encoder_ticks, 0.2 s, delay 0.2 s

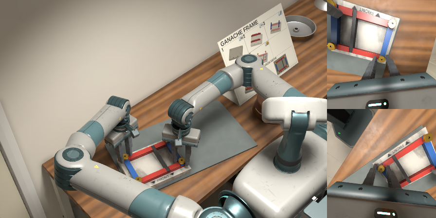R joints 80 22 -87 117 -99 93 152, 486 -30 63, 0 0 -100, 85 53 0, 35. L joints 95 25 -106 91 -86 76 -107, 647 112 65, 0 0 -100, -16 99 0, 35. Torso joints 664. Base. Camera -298 698 1413, 54 -45 -71, -67 -75 -3
2959,2296,1055,3375,924,3108,3779,35,3128,2333,842,3078,1073,2914,834,35,664,0,0,2048

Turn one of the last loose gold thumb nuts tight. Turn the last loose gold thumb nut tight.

2998,2299,1010,3380,939,3064,3108,35,3144,2329,817,3078,1090,2896,1533,35,664,0,0,2048
